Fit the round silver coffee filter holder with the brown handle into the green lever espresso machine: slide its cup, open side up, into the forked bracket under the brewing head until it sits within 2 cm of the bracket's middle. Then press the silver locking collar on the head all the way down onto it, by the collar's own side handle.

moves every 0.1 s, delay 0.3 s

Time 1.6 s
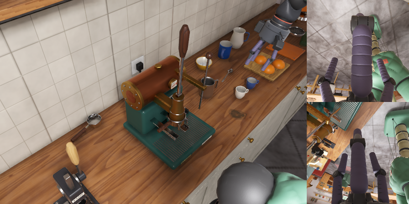C545 R594637447465593491590537523059e655550380 L530637289500600500502500600102e602554243

R514490552502537512500
R513489553503537512496
R511488553505537511500
R510488553506537511495
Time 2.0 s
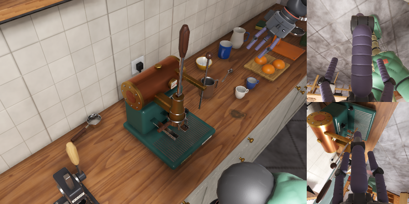C545 R598635464453588509586548483049e658551382 L530637289500600500502500600102e602554243

R509488553508537510500
R508488553509538510496
R507488550509535508500
R505488545509532507500
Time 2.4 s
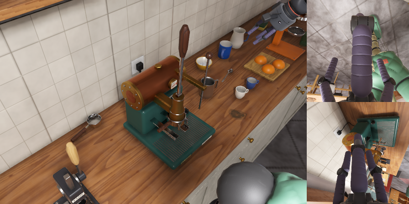C545 R601632480451581531569558456040e658551383 L530637289500600500502500600102e602554243

R504489541509528505496
R503490536508525504500
R502490533508523504500
R502490531508521503500
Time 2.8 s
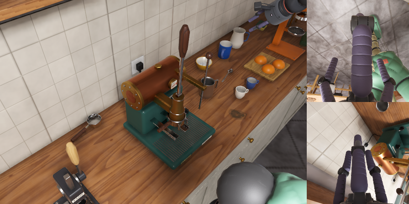C545 R604629499463573558539569439031e656554386 L530637289500600500502500600102e602554243

R502490530508521503496e485526510
R503490534509523502500e480539514
R504488536510526501500
R504489532509524501500
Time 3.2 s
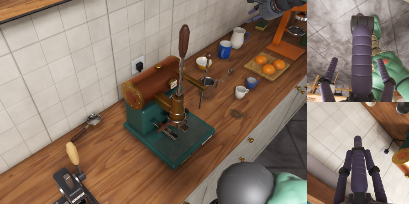C545 R604627510477567571520574436027e652558390 L530637289500600500502500600102e602554243

R503491525508519500500
R502493515506512500500
hold
hold
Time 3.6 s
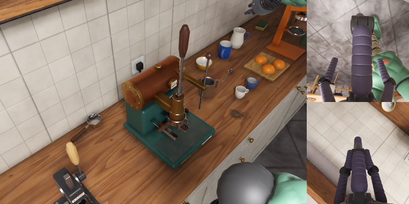C545 R605624521496560580503580440028e646570394 L530637289500600500502500600102e602553243

hold
hold
hold
hold
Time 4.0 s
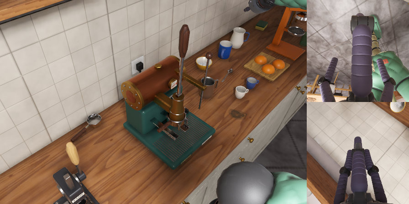C545 R605623523500557582500582443028e644573395 L530637289500600500502500600102e602553243

hold
R502497497
hold
hold
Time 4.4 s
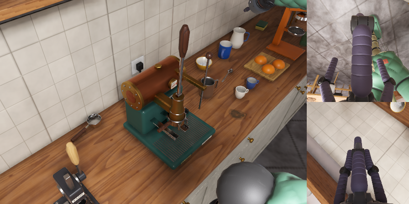C545 R605624523500557582500582443028e644573395 L530637289500600500502500600102e602553243

R502497498
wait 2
R502499498 L502500499
R502501498e498506502 L502502498e498506502
R501505498e498510503 L502505498e498510502
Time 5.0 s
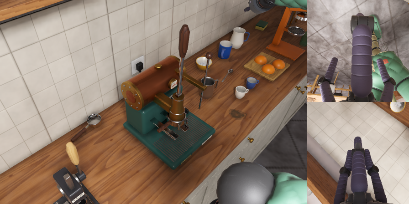C545 R605623523500557582500582443028e644573395 L530637289500600500502500600102e602553243

R501509498e498514503 L501509498e498514502
R501513499e498518503 L501514499e498518502
R501517499e498523502 L501518499e498522502
R502522499e498527502 L501523499e498526502
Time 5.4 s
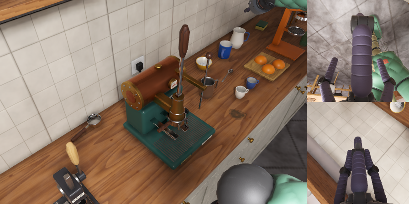C545 R605625523500557582500582443028e644575395 L530639289500600500502500600102e602555243

R502526498e498530502 L502526499e498529502
R502529498e498532502 L502530499e497531502
R501531498e498533503 L501532498e497532502
R501530498e498533503 L501531498e497532502
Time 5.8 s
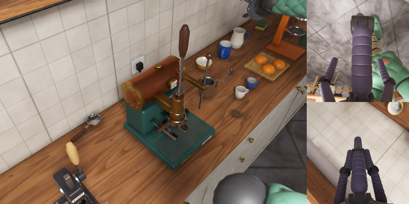C545 R605633523500557582500582443028e644582395 L530647289500600500502500600102e602563243

R501529499e498533503 L501530498e497532502
R501528498e498533502 L502529499e498531502
R502527498e498532502 L502528499e498531502
R502527498e498531502 L502527499e498531502
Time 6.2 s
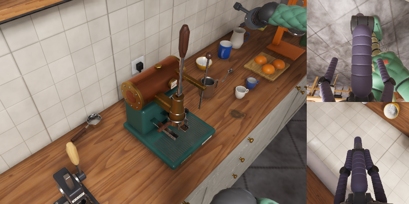C545 R605643523500557582500582443028e644592395 L530658289500600500502500600102e602573243

R502526499e498531502 L501527499e498531502
R501527499e498531503 L501527499e498531502
R501527499e498532502 L501528499e498531502
R501526498e498531502 L501526498e499531502
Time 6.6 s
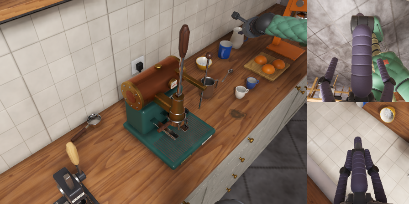C545 R605653523500557582500582443028e644602395 L530667289500600500502500600102e602582243

R501526498e498532502 L501527498e498531502
R501525498e498531502 L501525498e499530502
R502525498e498530502 L502525499e498529502
R502524499e498529502 L502525499e498528502
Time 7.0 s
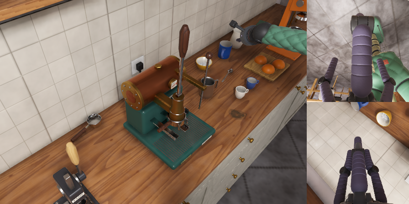C545 R605663523500557582500582443028e644611395 L530677289500600500502500600102e602592243

R502524499e498528502 L501524499e498528502
R501524499e498528502 L501524499e498527502
R501522498e498527502 L501522499e498526502
R501522498e498526502 L502523499e498526502
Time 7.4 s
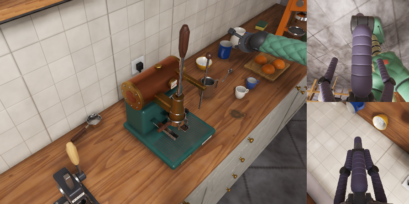C545 R605672523500557582500582443028e644620395 L530686289500600500502500600102e602601243

R501521498e499526502 L501523499e498526502
R501522499e498527502 L501524499e498527502
R501523499e498528502 L501524499e498527502
R501523499e498527502 L501523499e498526501
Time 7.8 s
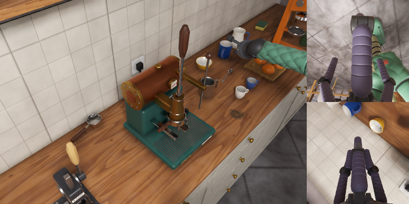C545 R605680523500557582500582443028e644628395 L530694289500600500502500600102e602609243

R502522498e499527502 L501522498e499526501
R502523498e499528502 L501524499e499528501
R501526499e499530502 L502526499e499530502
R501528499e498532502 L502528499e498531502
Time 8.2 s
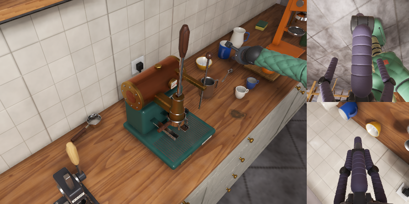C545 R605687523500557582500582443028e644635395 L530701289500600500502500600102e602615243

R501527499e498531502 L502527499e498531502
R501527499e498532502 L501528499e498531502
R501525498e499531502 L501527499e498530502
R501526498e498531502 L501527499e498530502
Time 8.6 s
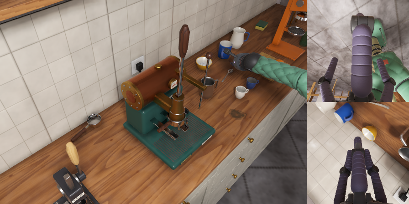C545 R605696523500557582500582443028e644644395 L530710289500600500502500600102e602624243

R501526499e499530502 L501526499e498530502
R501526499e499531502 L501527499e498530502
R501525499e499530502 L501525499e499530501
R501522499e499529501 L501523499e500529501
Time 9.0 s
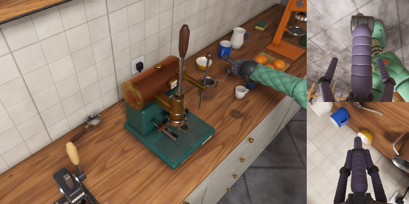C545 R605707523500557582500582443028e644655395 L530721289500600500502500600102e602636243

R501518498e499526501 L501518498e500527501
R501514498e499521501 L501514499e500521501
R501508499e499515501 L501509499e499515502
R501504499e498511502 L501506499
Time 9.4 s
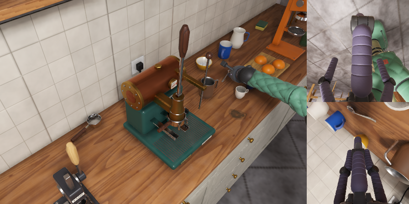C545 R605715523500557582500582443028e644664395 L530729289500600500502500600102e602645243

Re498507502 L501502499
hold
hold
R502499499
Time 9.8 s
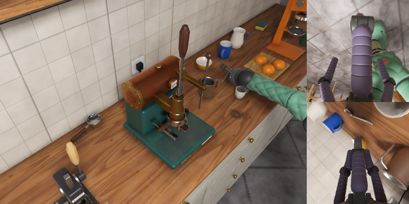C545 R605718523500557582500582443028e644668395 L530732289500600500502500600102e602649243

hold
hold
R501504507
R500511516
R499521528501500500500
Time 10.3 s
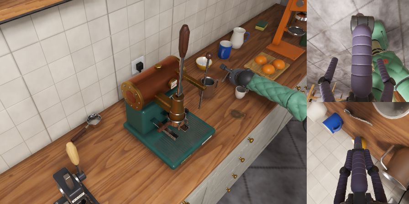C545 R606718523500557582500582443028e644668395 L530732289500600500502500600102e602648243

R499526535502499500500
R499529539503499500500
R500528539
R500527534
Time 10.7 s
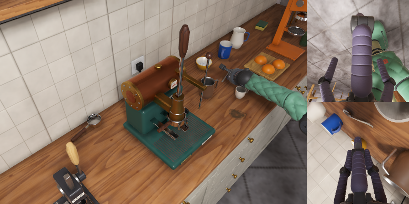C545 R605723529500557582500582443028e641676402 L530732289500600500502500600102e602648243

R501525529502500500500
R502521522
R502517517
R501510510
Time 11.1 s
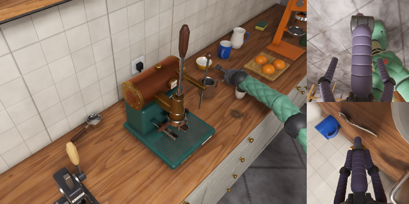C545 R604733542500556583500583444028e638692411 L530732289500600500502500600102e602648243

hold
hold
hold
hold
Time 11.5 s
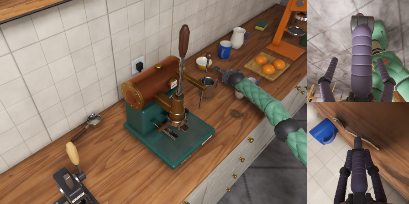C545 R605739548500555583500583445028e636703415 L530732289500600500502500600102e602648243

hold
hold
hold
R502497497
hold
